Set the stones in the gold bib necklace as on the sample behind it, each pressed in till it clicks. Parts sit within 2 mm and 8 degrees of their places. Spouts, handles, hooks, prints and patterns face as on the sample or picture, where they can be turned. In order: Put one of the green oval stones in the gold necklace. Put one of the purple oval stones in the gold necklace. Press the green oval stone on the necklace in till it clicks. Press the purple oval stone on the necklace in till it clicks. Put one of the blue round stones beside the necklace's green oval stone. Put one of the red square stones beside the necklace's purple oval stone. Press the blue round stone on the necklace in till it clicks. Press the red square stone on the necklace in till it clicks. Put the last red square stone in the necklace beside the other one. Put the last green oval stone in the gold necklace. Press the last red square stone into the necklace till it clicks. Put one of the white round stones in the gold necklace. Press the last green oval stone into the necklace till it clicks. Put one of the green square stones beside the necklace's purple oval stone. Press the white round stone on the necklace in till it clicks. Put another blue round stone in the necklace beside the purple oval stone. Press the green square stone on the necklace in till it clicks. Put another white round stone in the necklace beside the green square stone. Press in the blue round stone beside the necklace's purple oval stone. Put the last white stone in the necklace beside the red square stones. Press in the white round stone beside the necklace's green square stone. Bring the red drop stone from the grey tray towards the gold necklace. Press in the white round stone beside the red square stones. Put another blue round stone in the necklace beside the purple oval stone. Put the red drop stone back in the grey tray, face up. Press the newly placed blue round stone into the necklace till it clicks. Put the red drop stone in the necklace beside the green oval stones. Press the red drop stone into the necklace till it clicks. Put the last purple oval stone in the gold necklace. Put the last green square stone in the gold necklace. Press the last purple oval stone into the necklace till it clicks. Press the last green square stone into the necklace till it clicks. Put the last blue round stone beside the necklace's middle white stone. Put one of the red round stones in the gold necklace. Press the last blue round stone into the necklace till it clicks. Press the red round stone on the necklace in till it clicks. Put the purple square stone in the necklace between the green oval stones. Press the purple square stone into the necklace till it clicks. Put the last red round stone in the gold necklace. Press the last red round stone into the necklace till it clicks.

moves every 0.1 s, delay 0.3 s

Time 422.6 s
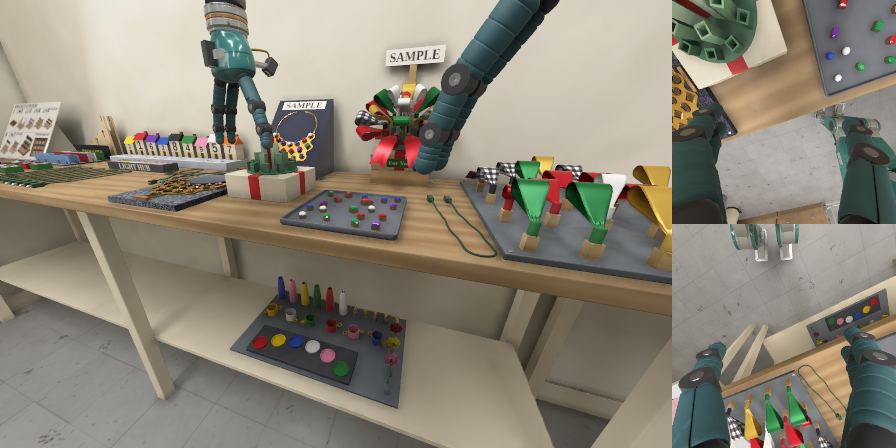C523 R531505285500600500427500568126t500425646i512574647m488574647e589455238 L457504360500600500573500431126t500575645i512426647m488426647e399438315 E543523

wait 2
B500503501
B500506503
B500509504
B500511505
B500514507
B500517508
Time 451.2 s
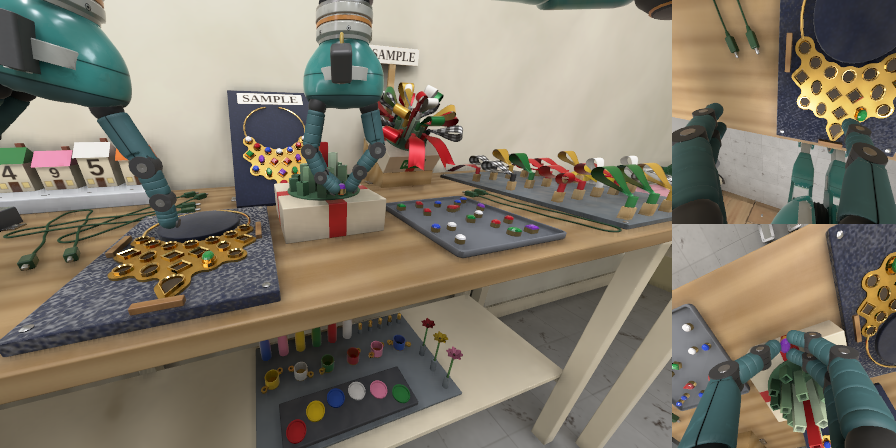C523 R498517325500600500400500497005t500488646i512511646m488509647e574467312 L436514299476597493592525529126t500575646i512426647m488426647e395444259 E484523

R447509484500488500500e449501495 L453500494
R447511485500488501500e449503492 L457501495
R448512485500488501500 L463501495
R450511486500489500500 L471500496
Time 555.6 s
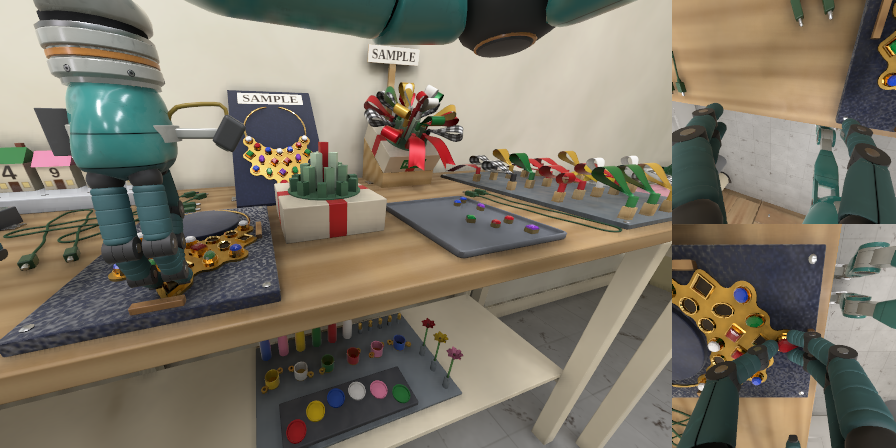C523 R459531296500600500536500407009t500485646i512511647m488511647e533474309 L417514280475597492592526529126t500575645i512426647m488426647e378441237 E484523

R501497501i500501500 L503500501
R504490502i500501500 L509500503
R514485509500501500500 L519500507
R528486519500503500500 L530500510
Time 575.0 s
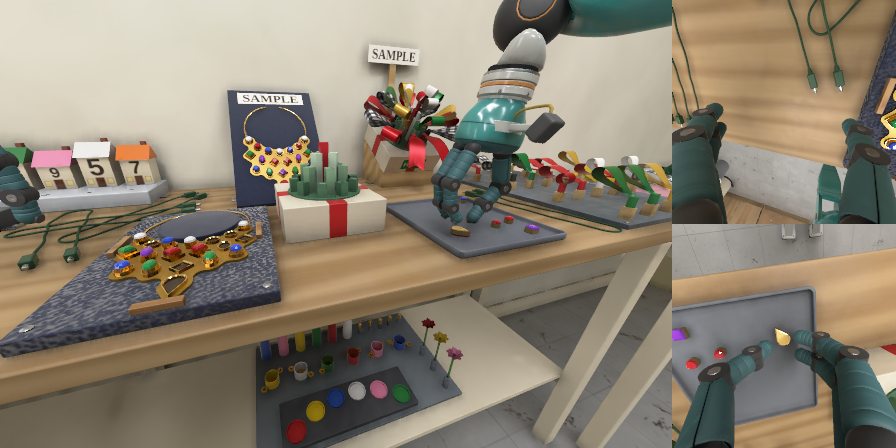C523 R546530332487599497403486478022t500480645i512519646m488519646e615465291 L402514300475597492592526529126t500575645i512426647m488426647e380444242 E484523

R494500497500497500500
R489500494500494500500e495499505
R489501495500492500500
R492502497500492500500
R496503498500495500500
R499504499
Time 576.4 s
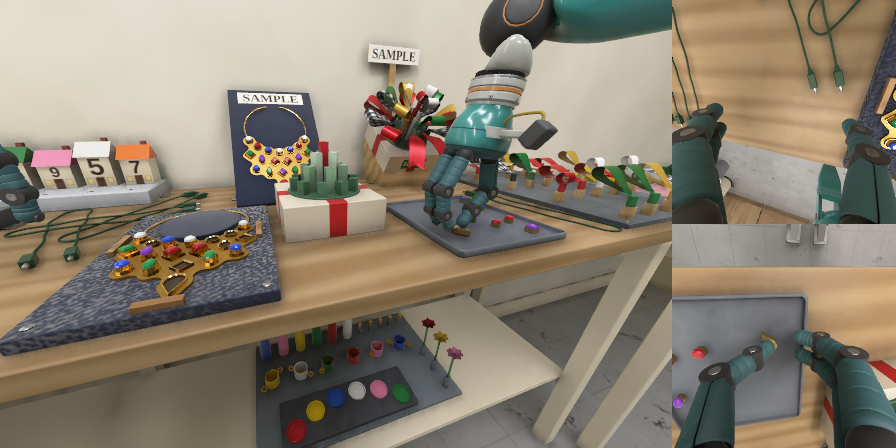C523 R542531330487599495407486466021t500481645i512519646m488519646e613466293 L402514300475597492592526529126t500575645i512426647m488426647e380444242 E484523

R503495501
R503492501
R507492504
R512495506
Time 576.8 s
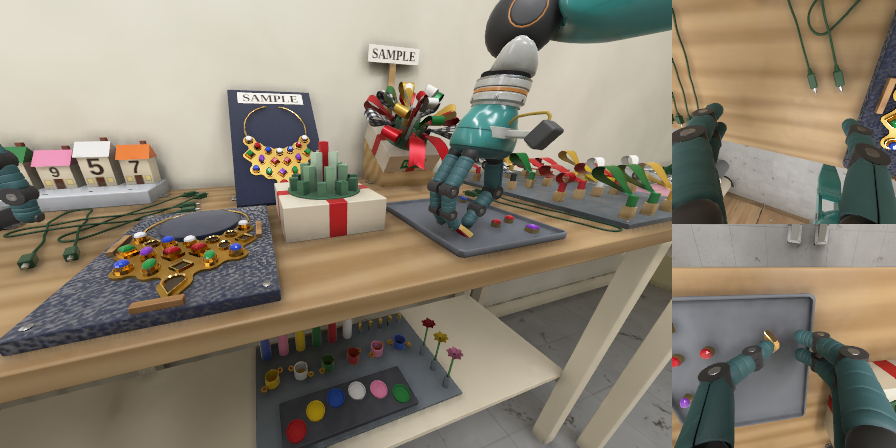C523 R544532330487599495407486466022t500480645i512519646m488519646e614465292 L402514300475597492592526529126t500575645i512426647m488426647e380444242 E484523

R509498504
R503500501
hold
hold
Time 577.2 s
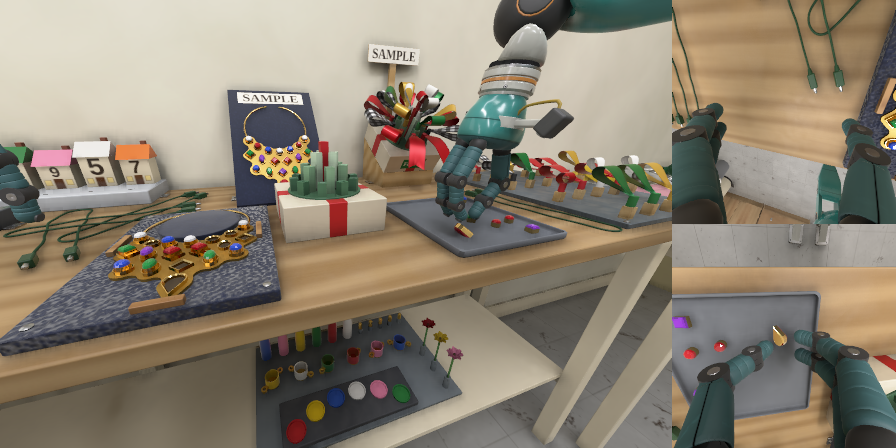C523 R547529332487599495407486466023t500479645i512519646m488519646e615464291 L402514300475597492592526529126t500575645i512426647m488426647e380444242 E484523

hold
R492500496
R484500493
R484501494500499500500
R489501496
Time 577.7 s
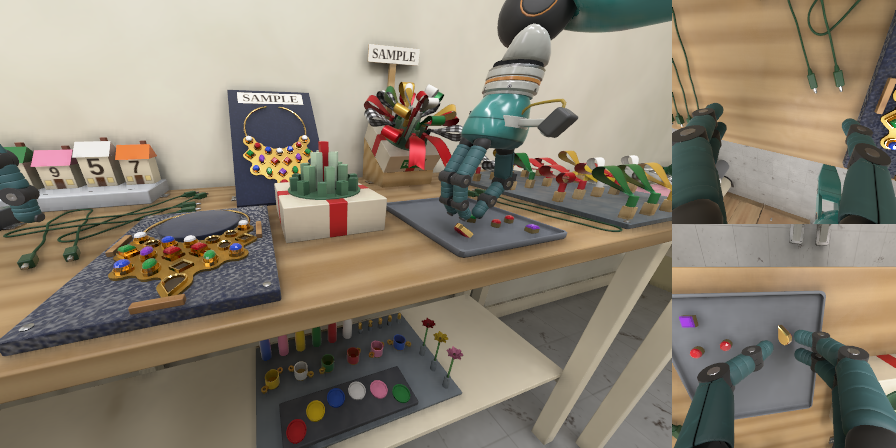C523 R548529332487599495407486466023t500479645i512519646m488519646e615464291 L402514300475597492592526529126t500575645i512426647m488426647e380444242 E484523

R495502497
R499504499
R500504500
R500503500
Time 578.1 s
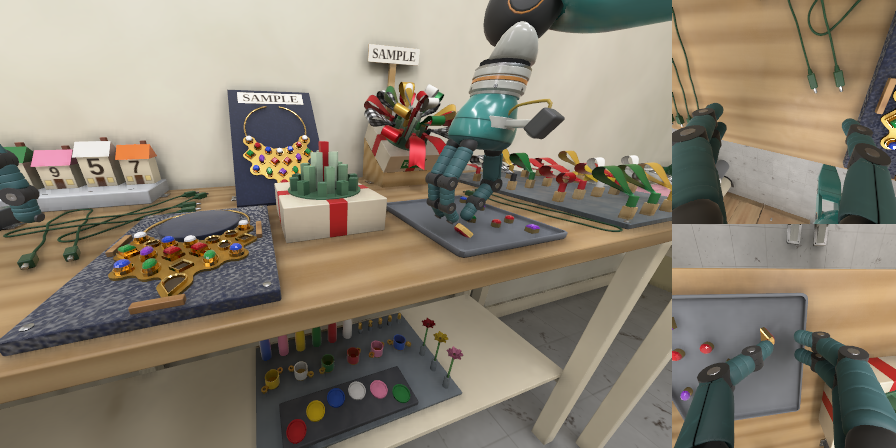C523 R542529330487599495407486465023t500479645i512519646m488519646e613465293 L402514300475597492592526529126t500575645i512426647m488426647e380444242 E484523

R502501501
R505500502
R506500502
R506500502
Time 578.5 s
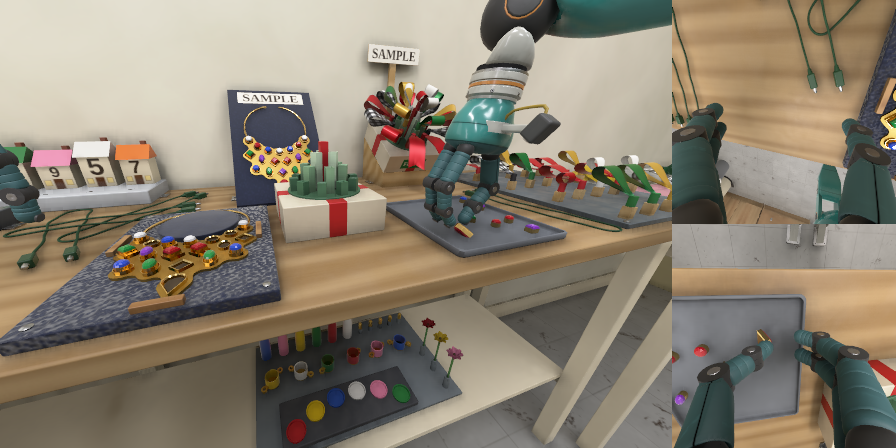C523 R542530329487599495407486465023t500479645i512519646m488519646e613466293 L402514300475597492592526529126t500575645i512426647m488426647e380444242 E484523

R505500502
R505501502
R505501502
R505501502
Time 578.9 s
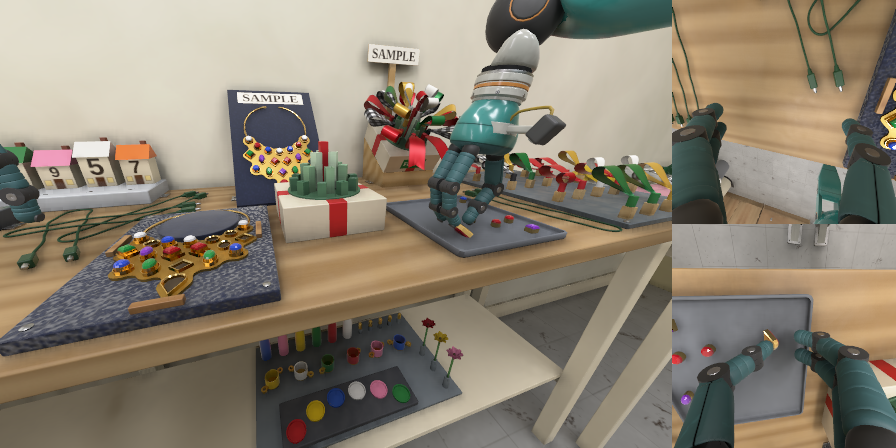C523 R544530330487599495407486465023t500479645i512519646m488519646e614465292 L402514300475597492592526529126t500575645i512426647m488426647e380444242 E484523

R505501502
R506502502
R506502502
R505502502
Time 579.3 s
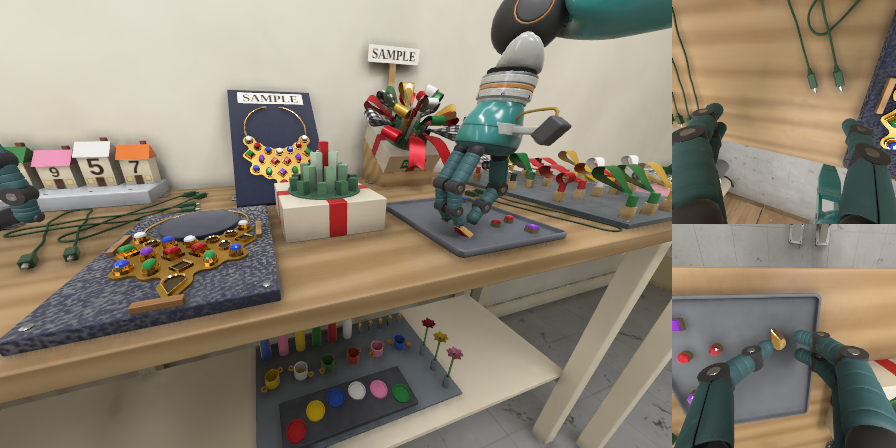C523 R546531331487599495407486465023t500479645i512519646m488519646e615465291 L402514300475597492592526529126t500575645i512426647m488426647e380444242 E484523

R503497501
R502492500
R505492502
R509495504
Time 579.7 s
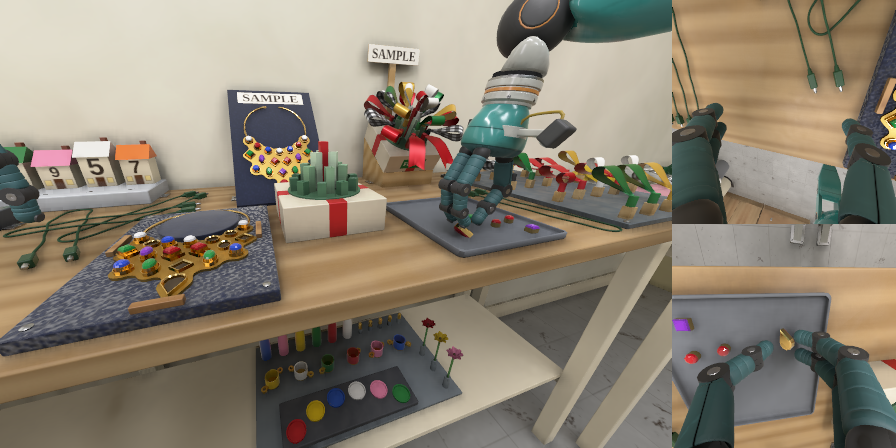C523 R548531332487599495407486466023t500479645i512519646m488519646e616465290 L402514300475597492592526529126t500575645i512426647m488426647e380444242 E484523

R507498504
R503500502
hold
hold
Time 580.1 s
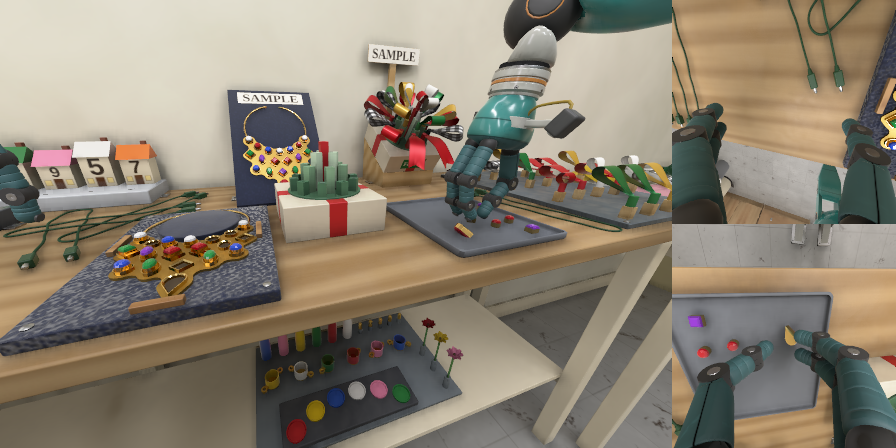C523 R550529333487599495407486465023t500479645i512519646m488519646e617463289 L402514300475597492592526529126t500575645i512426647m488426647e380444242 E484523

hold
R485500495500502500500
R472500491500505500500e489502511
R474501492500506500500
R482501495500505500500
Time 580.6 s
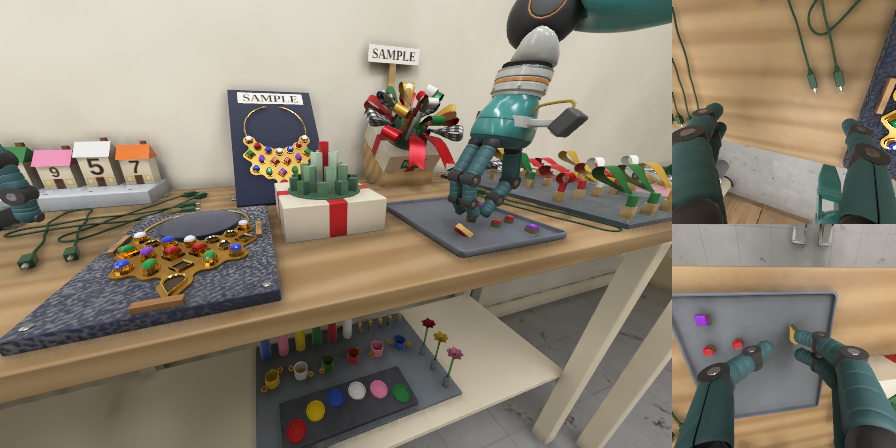C523 R552529333487599495407486466023t500479645i512519646m488519646e617463289 L402514300475597492592526529126t500575645i512426647m488426647e380444242 E484523

R491503497500503500500
R498503499
R500504500
R501503500
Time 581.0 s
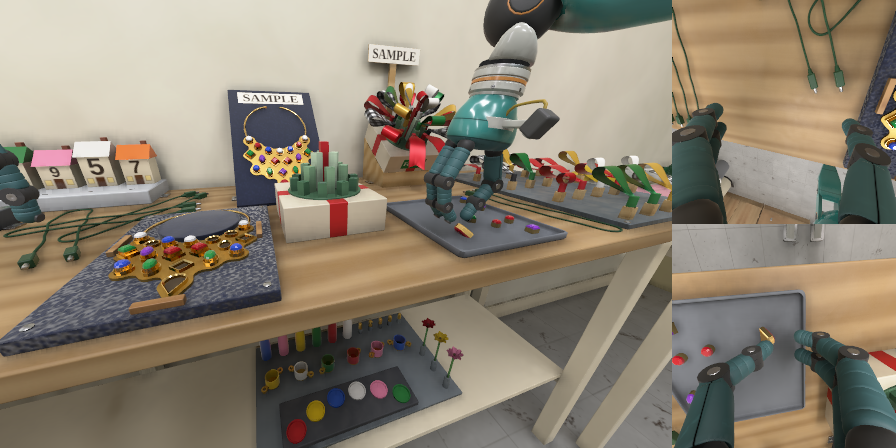C523 R542529330487599496405486473023t500479645i512519646m488519646e613465293 L402514300475597492592526529126t500575645i512426647m488426647e380444242 E484523

R502502500
R504501501
R505501501
R506500502
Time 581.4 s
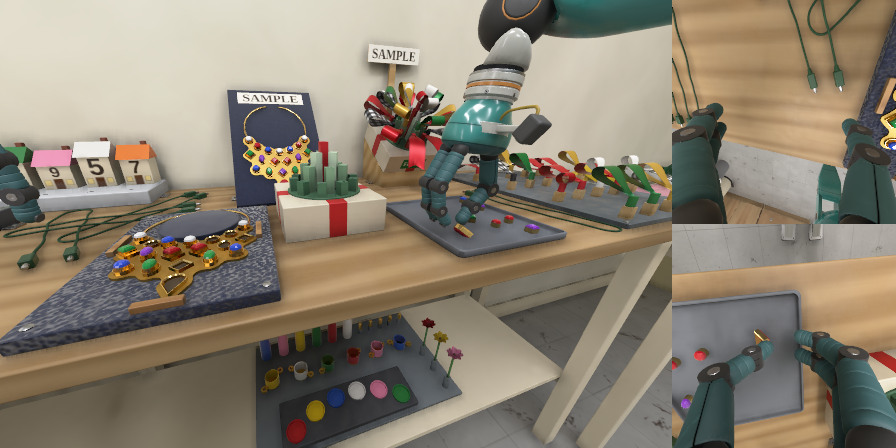C523 R541530330487599496405486473022t500480645i512519646m488519646e612466293 L402514300475597492592526529126t500575645i512426647m488426647e380444242 E484523

R505499502
R505499501
R505500501
R505501501
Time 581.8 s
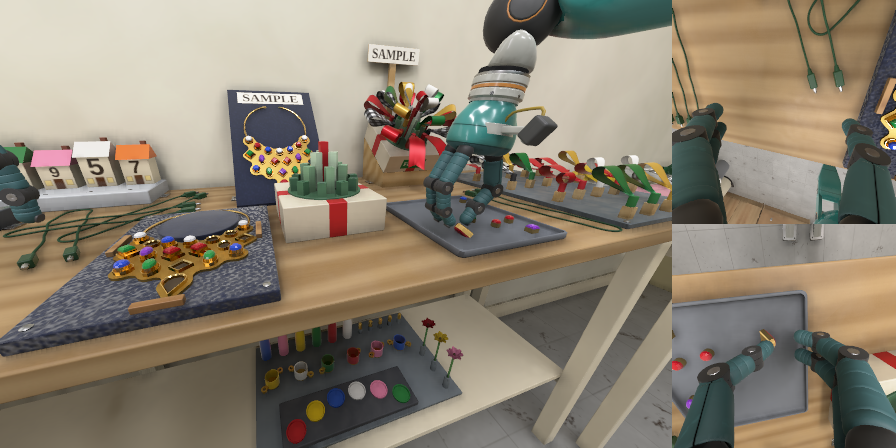C523 R543530330487599496405486473022t500480645i512519646m488519646e613465292 L402514300475597492592526529126t500575645i512426647m488426647e380444242 E484523

R505501501
R505500502
R505500502
R505501501
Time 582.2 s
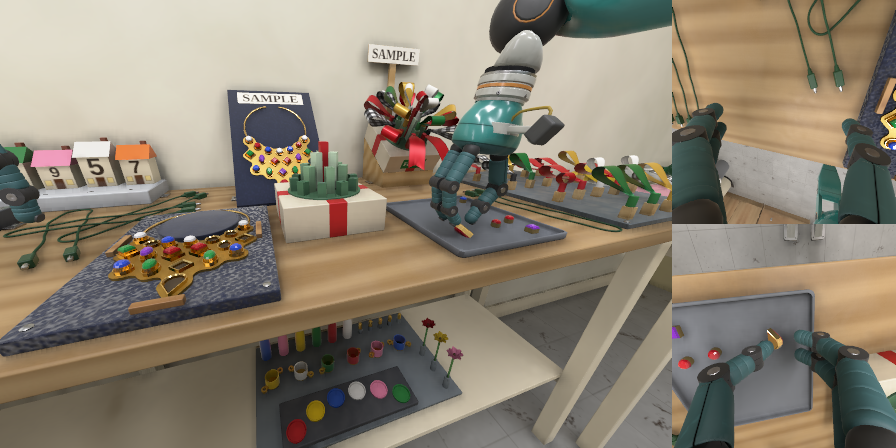C523 R545530331487599496405486473022t500480645i512519646m488519646e614465291 L402514300475597492592526529126t500575645i512426647m488426647e380444242 E484523

R505501501
R504500501
R503497501
R503493501
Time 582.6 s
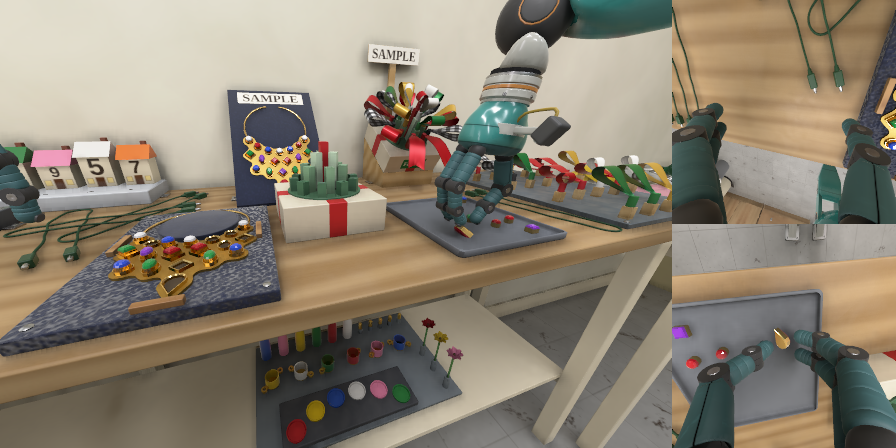C523 R547531331487599496405486473022t500480645i512519646m488519646e615464290 L402514300475597492592526529126t500575645i512426647m488426647e380444242 E484523

R506493502
R509496503
R507500502
R503501501
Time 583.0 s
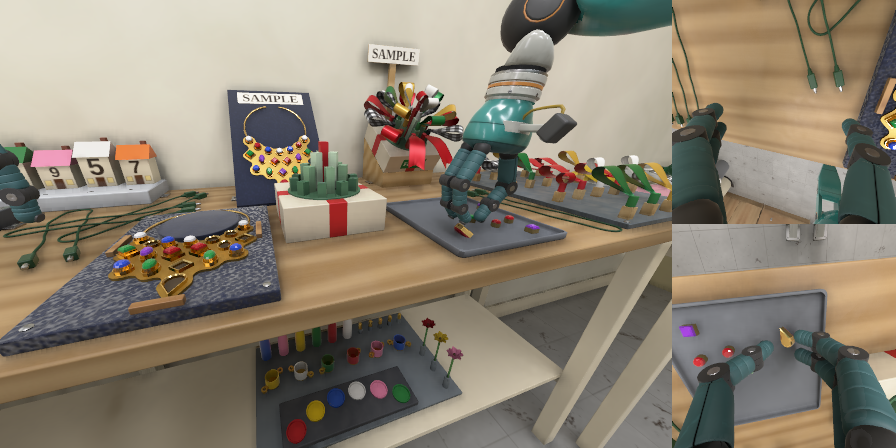C523 R549530332487599496405486473022t500480645i512519646m488519646e616463290 L402514300475597492592526529126t500575645i512426647m488426647e380444242 E484523

hold
hold
hold
R486500496500501500500
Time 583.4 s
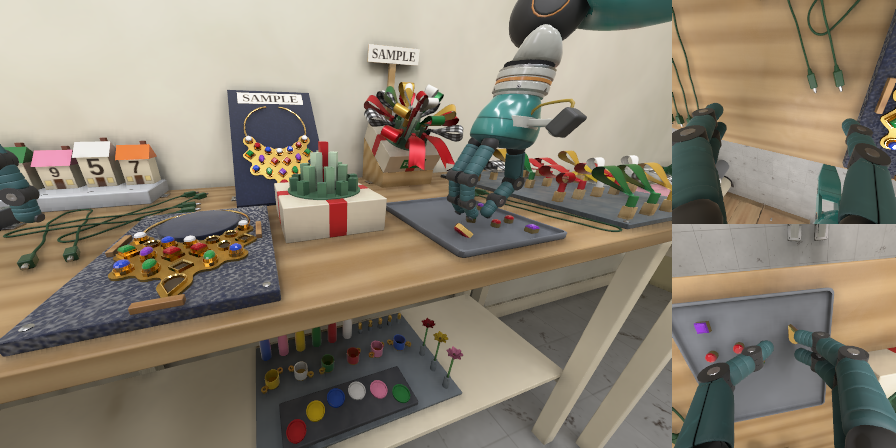C523 R551529333487599496405486473022t500480645i512519646m488519646e617463289 L402514300475597492592526529126t500575645i512426647m488426647e380444242 E484523

R473500492
R473501493500501500500
R482501496
R492503497
R498504499
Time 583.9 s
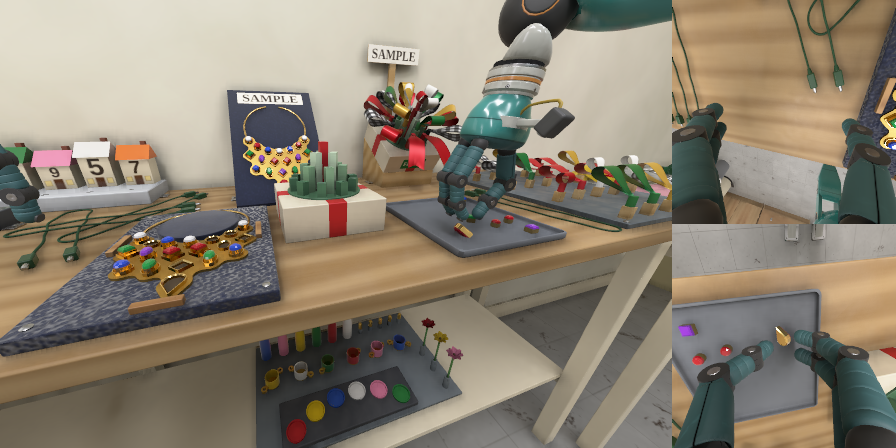C523 R546529331487599496404486474022t500480645i512519646m488519646e615464291 L402514300475597492592526529126t500575645i512426647m488426647e380444242 E484523

R500504500
R500504500
R502502501
R504500501
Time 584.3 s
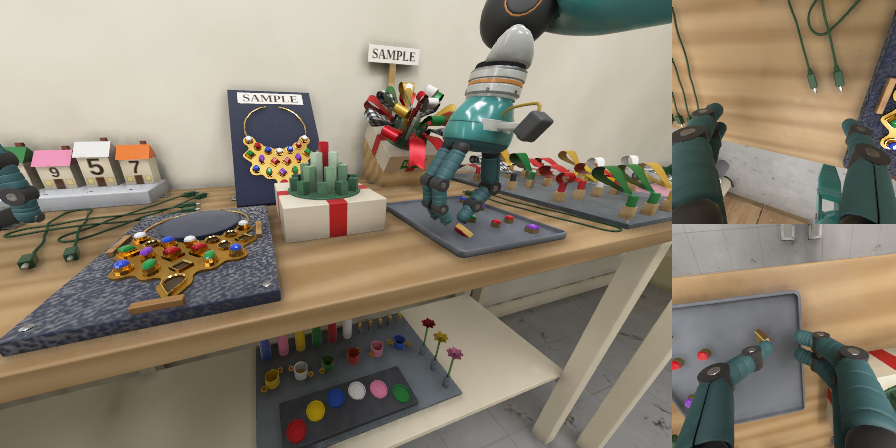C523 R541530330487599496404486475022t500480645i512519646m488519646e613466293 L402514300475597492592526529126t500575645i512426647m488426647e380444242 E484523

R505499501
R505500501
R505500502
R505500502
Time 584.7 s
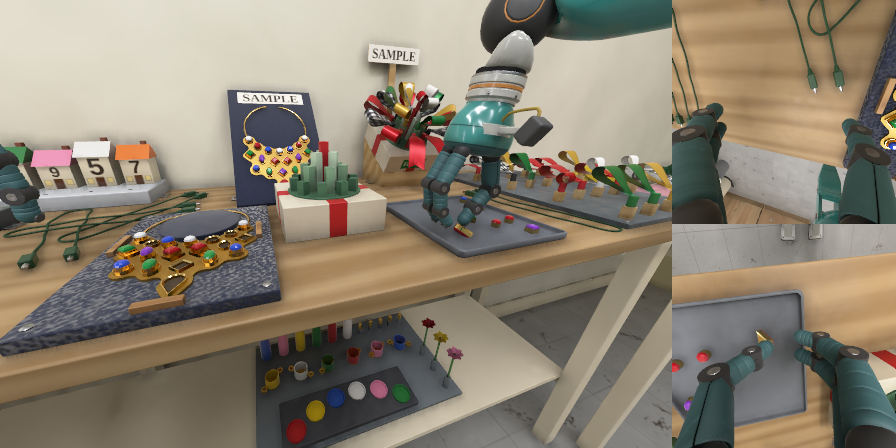C523 R542531330487599496404486475022t500480645i512519646m488519646e613466293 L402514300475597492592526529126t500575645i512426647m488426647e380444242 E484523

R505500501
R505500501
hold
hold
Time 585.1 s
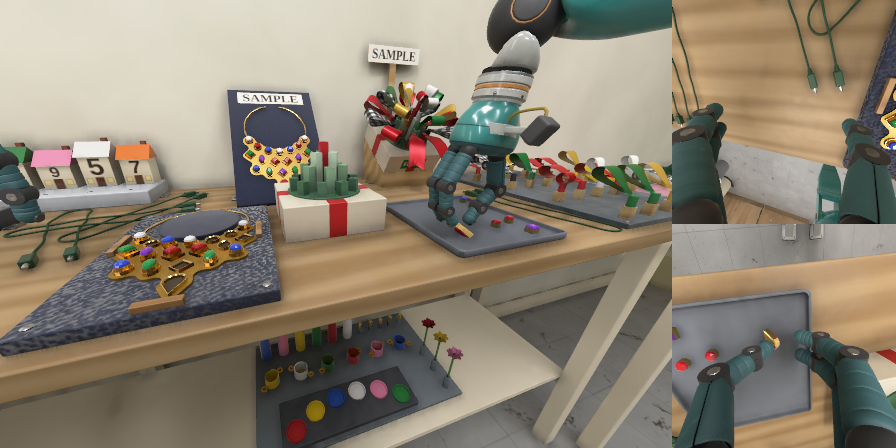C523 R544531331487599496404486475022t500480645i512519646m488519646e614466292 L402514300475597492592526529126t500575645i512426647m488426647e380444242 E484523

hold
R501502504501498495500
R501504508503496491500 L501500501
R500506508503495491500 L507500503
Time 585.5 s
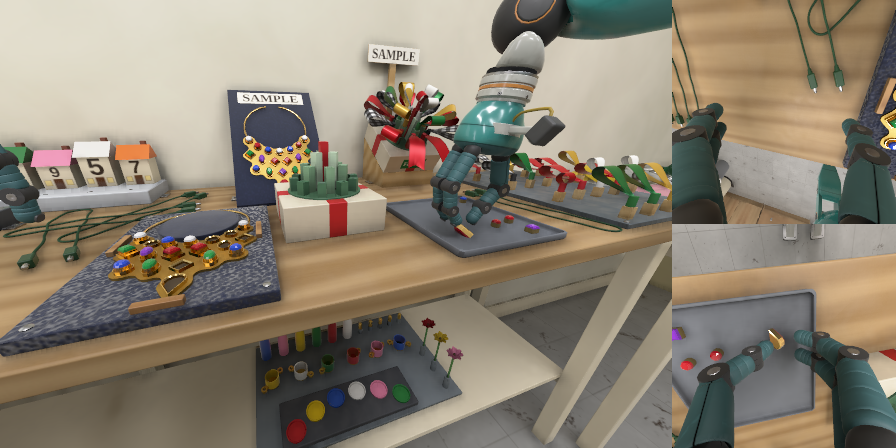C523 R545531331487599496404486475022t500480645i512519646m488519646e615465291 L402514300475597492592526529126t500575645i512426647m488426647e380444242 E484523

R500508506502496493500 L515500505
R500507503501497496500 L526500508
R500505501 L535500511
R501503500 L539501512
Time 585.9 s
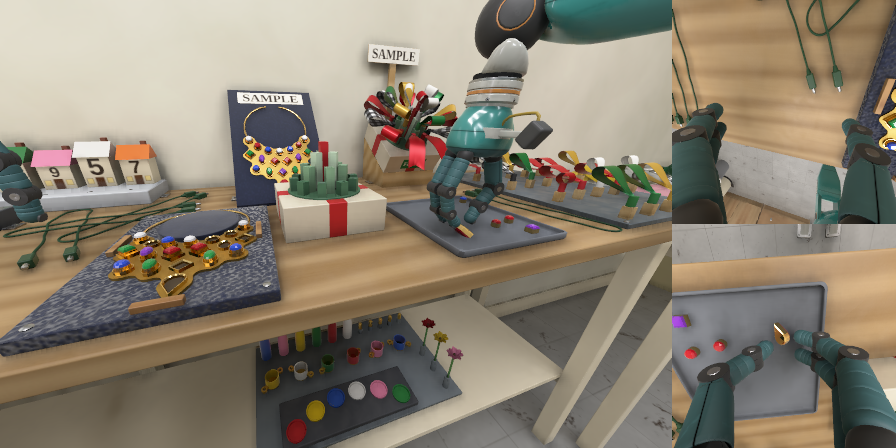C523 R546532333495600499404495471022t500480645i512519646m488519646e611467295 L403514300475597492592526529126t500575645i512426647m488426647e380444243 E484523

R503502501e501496499 L538503512
R503501501 L532505510
R503500501 L524507507
R503500500 L514508504
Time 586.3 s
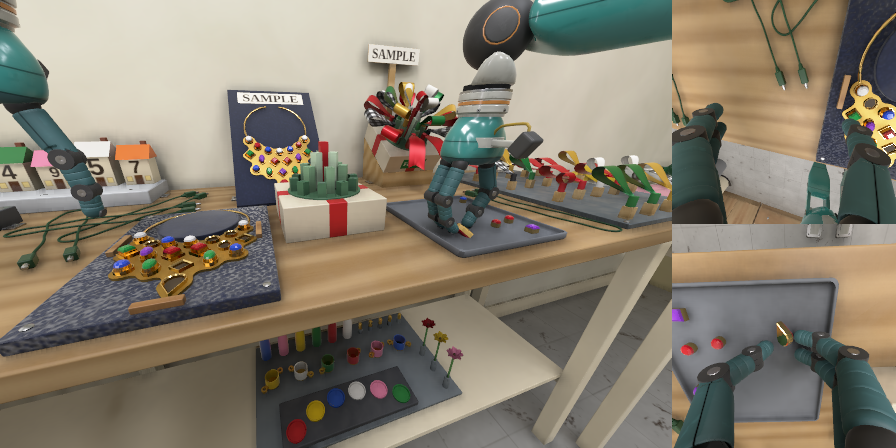C523 R546534334500600500405500467022t500480645i512519646m488519646e610468296 L415514304475597492592526529126t500575645i512426647m488426647e387444252 E484523

R503498501 L506507502
R503496501 L502505501
R503495501
R503495501 L500501500
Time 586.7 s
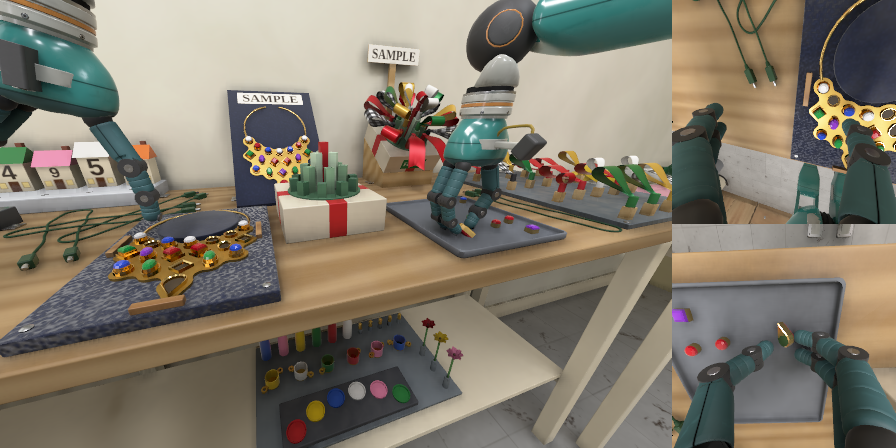C523 R547535335500600500405500467022t500480645i512519646m488519646e610467295 L428517308475596492592526529126t500575645i512426647m488426647e394446259 E484523

R504495501
R504496501
R504498502
R504498502
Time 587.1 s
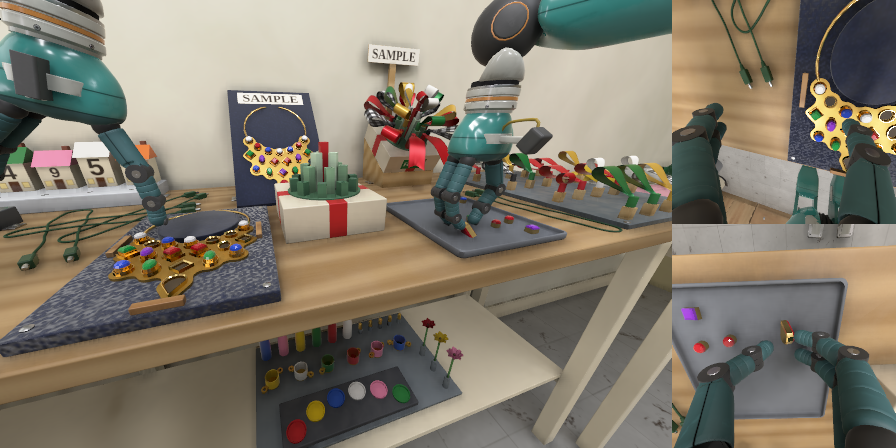C523 R549533335500600500405500467022t500480645i512519646m488519646e611466295 L428518309475597492592526529126t500575645i512426647m488426647e394447259 E484523

R505498501
R505498501
R505498502
R505499502
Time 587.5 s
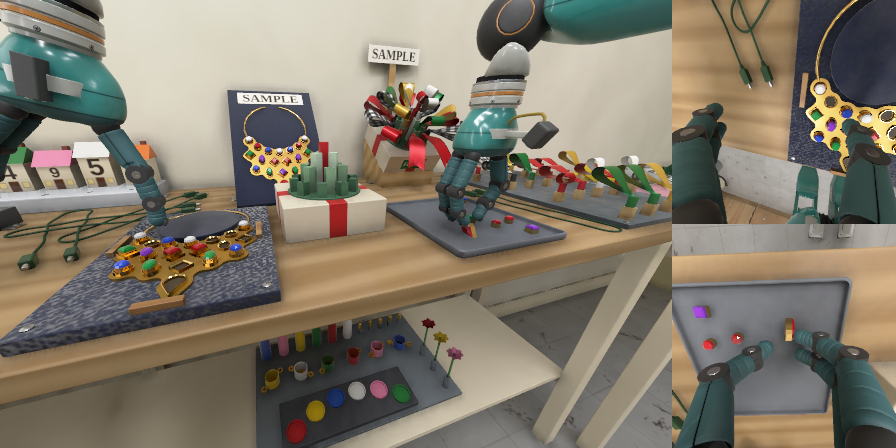C523 R551532336500600500405500467022t500480645i512519646m488519646e612465294 L428518309475597492592526529126t500575645i512426647m488426647e394447259 E484523

R505500501
R505500501
R504500502
R503498501
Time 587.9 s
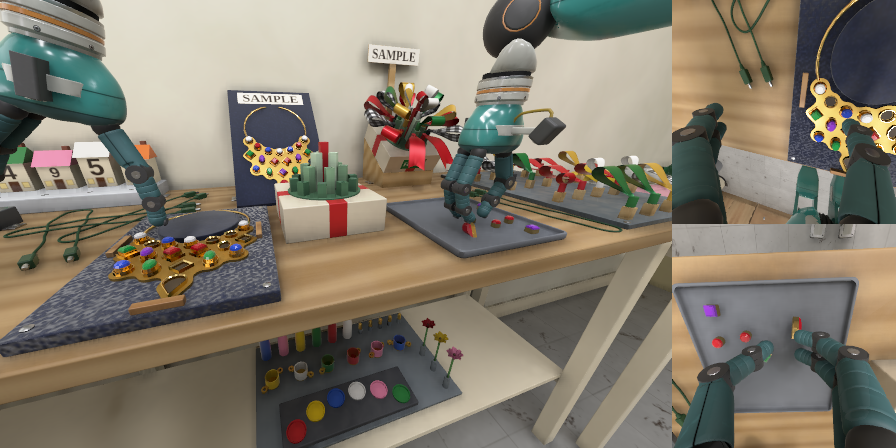C523 R553531337500600500405500467022t500480645i512519646m488519646e613464293 L428518309475597492592526529126t500575645i512426647m488426647e394447259 E484523

R502496500500502500500
R500496496500514500500
R497497492500526500500
R496499491500531500500
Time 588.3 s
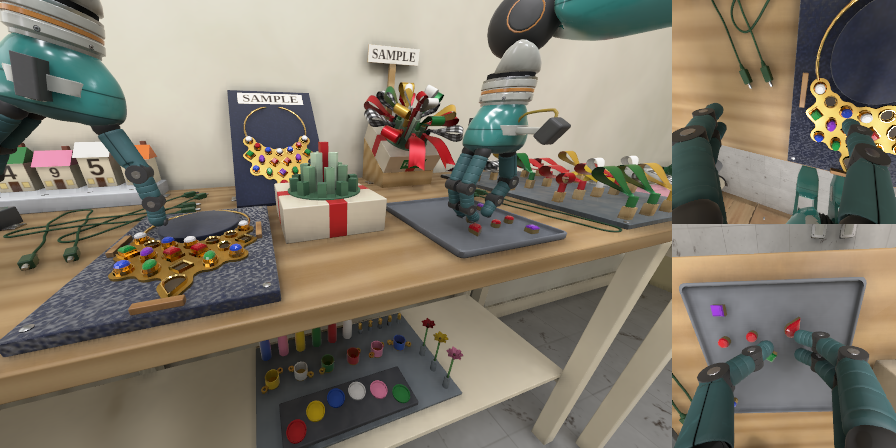C523 R555531337500600500405500467022t500480645i512519646m488519646e614464292 L428518309475597492592526529126t500575645i512426647m488426647e394447259 E484523

R496501491500530500500
R497501494500519500500
R499501498
hold
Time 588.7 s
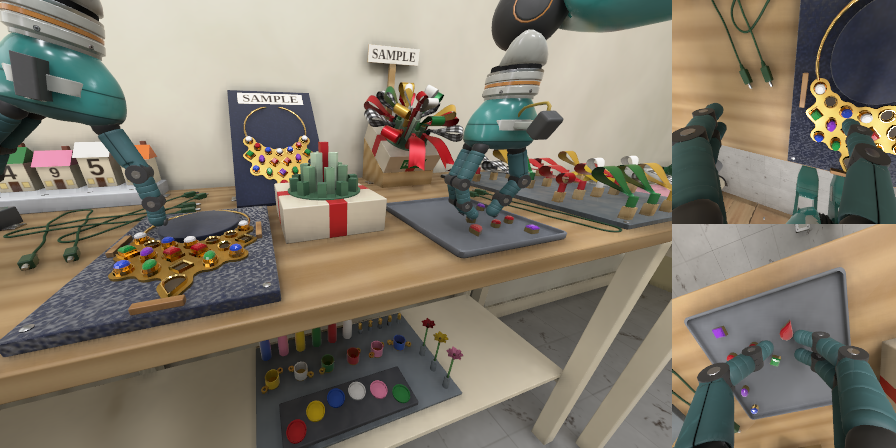C523 R554529335500600500400500499022t500480645i512519646m488519646e614463291 L428518309475597492592526529126t500575645i512426647m488426647e394447259 E484523

hold
hold
R501506499500505500500t500496500i500504500m500504500
R502512499500509500500
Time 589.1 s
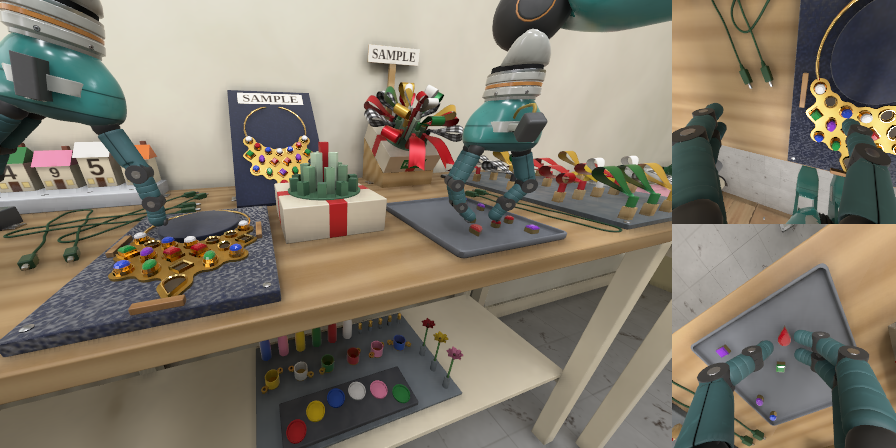C523 R553530333500600500401500516022t500480645i512519646m488519646e615463291 L428518309475597492592526529126t500575645i512426647m488426647e394447259 E484523

R501512499500507500500
R500509500
R500506500
R501504500
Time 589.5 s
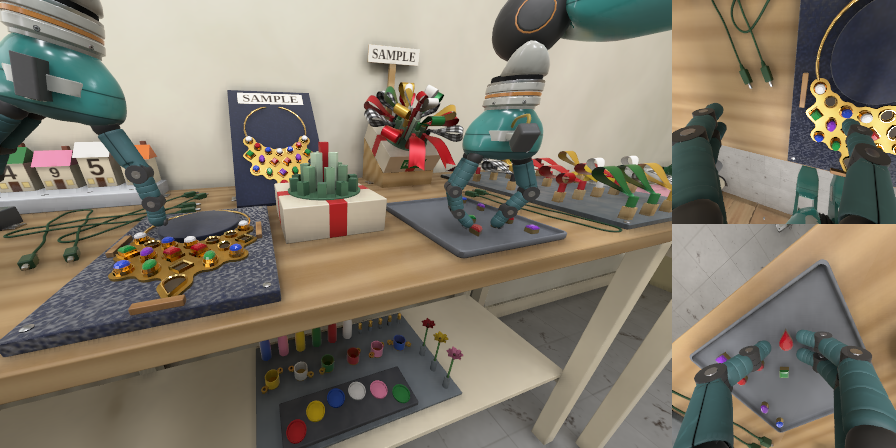C523 R554533333500600500403500524029t500476645i512522646m488522646e615464291 L428518309475597492592526529126t500575645i512426647m488426647e394447259 E484523

hold
R500501500
hold
hold
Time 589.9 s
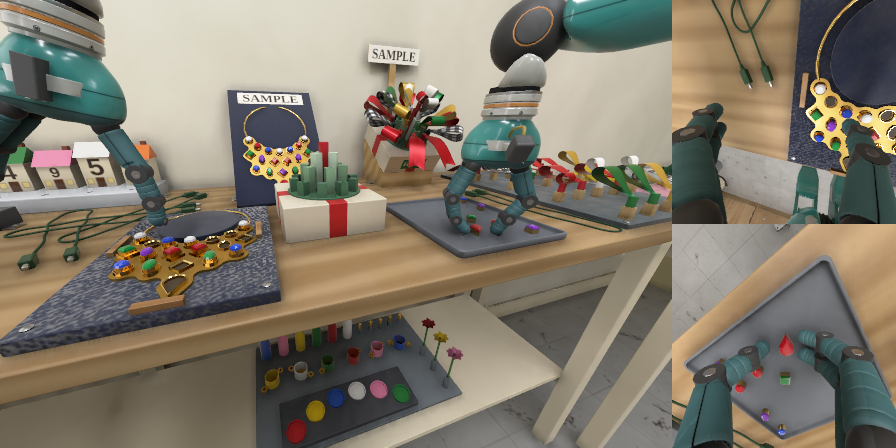C523 R554535333500600500403500525030t500476645i512523646m488523646e615466291 L428518309475597492592526529126t500575645i512426647m488426647e394447259 E484523

Rt500504500i500496500m500496500 L500502502
L500504503
Rt500504500i500496500m500496500 L500507502
Rt500504500i500496500m500496500 L500508501
Rt500504500i500496500m500496500 L500509500
Rt500504500i500496500m500496500 L501508500
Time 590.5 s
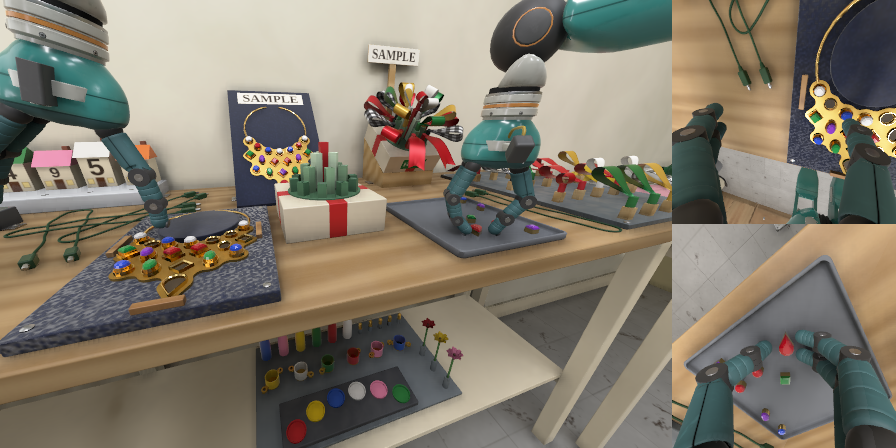C523 R554535333500600500403500525026t500478645i512520646m488521646e615466291 L428519309475597492592526529126t500575645i512426647m488426647e394447260 E484523

Rt500504500i500496500m500496500 L500506500
Rt500504500i500496500m500496500 L500504500
Rt500504500i500496500m500496500 L499503500
R500501500t500504500i500496500m500495500
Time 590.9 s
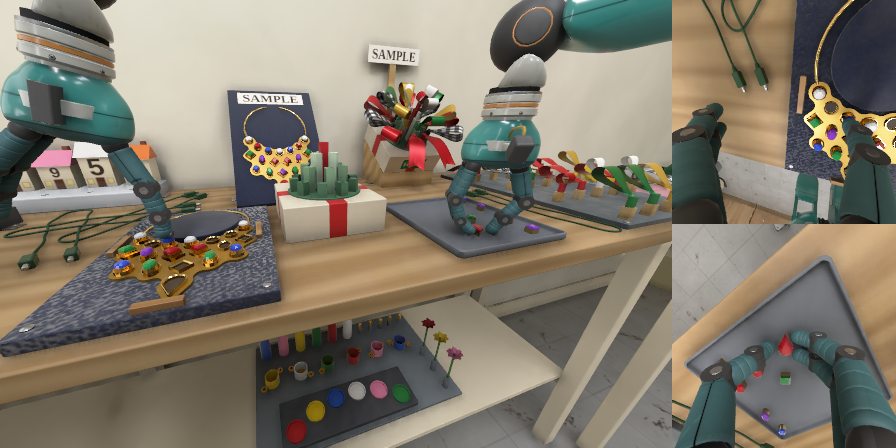C523 R554535333500600500403500525017t500482645i512516646m488517646e615466291 L428523309475597492592526529126t500575645i512426647m488426647e394449260 E484523

Rt500499500i500496500m500501500
Ri500495500m500501500
Rt500503499i500499499m500497499
Ri500501499
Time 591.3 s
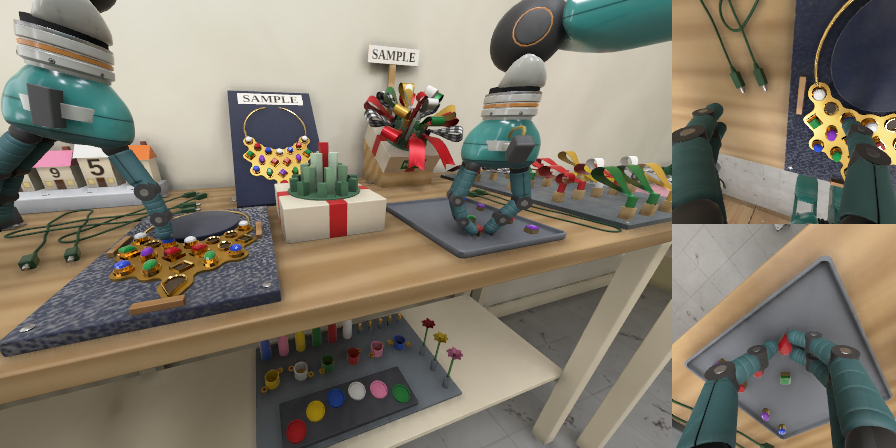C523 R554535333500600500403500525011t500485646i512512646m488514647e615466291 L428523310476597493592525529126t500575645i512426647m488426647e394450260 E484523

R500500500i500501500 L500504500
R500492500 L498513499t500499501e501503502
R496483499500498500500e500490500 L497523498e501507503
R482479494500496500500i500498499 L496523498
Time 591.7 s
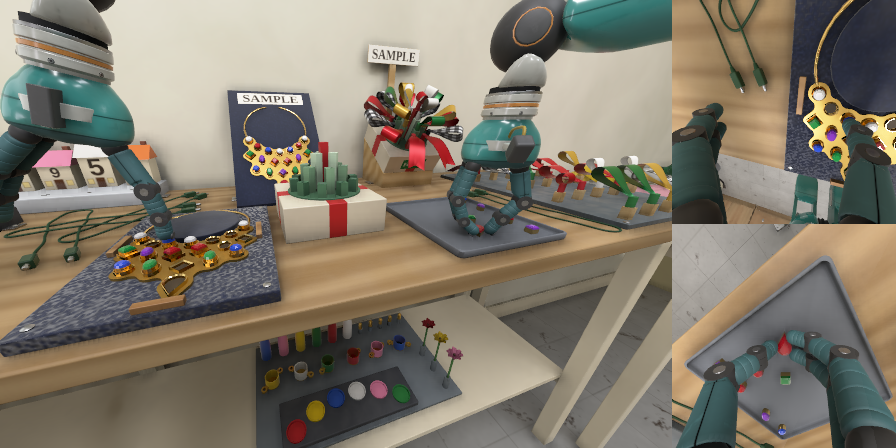C523 R554535333500600500403500525010t500485645i512511646m488513647e615466291 L428523310476597493592525529126t500575645i512426647m488426647e394450260 E484523

R466482489500494500500 L496520498
R455490486499493500500 L498511499
R451496484500492500500 L500501499
R449498482500490500500 L500487496
